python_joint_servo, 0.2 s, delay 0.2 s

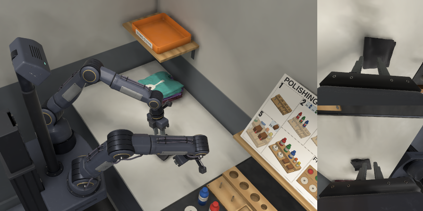R joints 24 20 0 78 3 87 59, 437 -369 146, -5 42 -90, -99 -11 0, 20. L joints -41 54 -3 70 -7 61 51, 481 -148 67, 3 -17 -98, 14 -97 17, 40. Torso joints 400. Base. Camera -160 -1043 1404, 40 57 -72, 83 -55 3
right.servo_j([0.428, 0.346, -0.002, 1.360, 0.060, 1.515, 1.035])
right.gripper.move(0.020)
left.servo_j([-0.716, 0.950, -0.053, 1.215, -0.128, 1.070, 0.888])
left.gripper.move(0.040)
torso.move(0.400)
base.move(0.000, 0.000, 0.000)

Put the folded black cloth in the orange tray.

left.servo_j([-0.700, 0.969, -0.057, 1.258, -0.130, 1.008, 0.880])
left.gripper.move(0.037)
